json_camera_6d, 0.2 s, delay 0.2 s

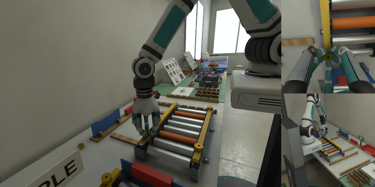R 27 149 553, 8 95 31, 3 31 -95, 22, tips 0 -18 146, 17 -7 146, 11 15 146, -10 16 147, -17 -5 146. Base. Camera 421, -8 -95 -31
{"arm": {"position": [0.027, 0.149, 0.553], "rotation": [0.997, -0.081, 0.002, 0.027, 0.312, -0.950], "gripper": 0.022, "thumb": [0.000, -0.018, 0.146], "index": [0.017, -0.007, 0.146], "middle": [0.011, 0.015, 0.146], "ring": [-0.010, 0.016, 0.147], "little": [-0.017, -0.005, 0.146]}, "base": [0.000, 0.000, 0.000]}

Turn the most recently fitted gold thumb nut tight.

{"arm": {"position": [0.026, 0.149, 0.553], "rotation": [0.657, 0.187, -0.730, -0.750, 0.261, -0.608], "gripper": 0.007, "thumb": [0.000, -0.006, 0.140], "index": [0.001, 0.001, 0.136], "middle": [0.000, 0.000, 0.136], "ring": [-0.001, -0.002, 0.136], "little": [0.000, -0.001, 0.136]}, "base": [0.000, 0.000, 0.000]}
